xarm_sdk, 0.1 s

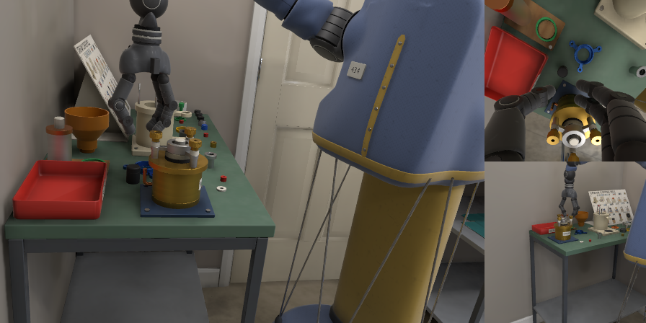R 709 -129 143, 0 0 -100, -99 -14 0, 36, tips 0 -30 176, 15 28 178, -15 28 178. Camera 1015 742 400, -53 -78 -33, -85 52 13
arm.set_servo_cartesian([708.9, -129.0, 142.7, -179.8, 0.0, -81.8])
arm.set_gripper_position(199)
arm.move_thumb(0.0, -29.6, 176.4)
arm.move_index(15.2, 28.5, 177.5)
arm.move_middle(-15.2, 28.5, 177.7)

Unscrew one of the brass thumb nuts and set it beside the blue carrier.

arm.set_servo_cartesian([692.3, -112.1, 170.5, -180.4, -0.1, -103.5])
arm.set_gripper_position(201)
arm.move_thumb(0.0, -30.5, 176.4)
arm.move_index(15.2, 28.6, 177.5)
arm.move_middle(-15.2, 29.4, 177.6)
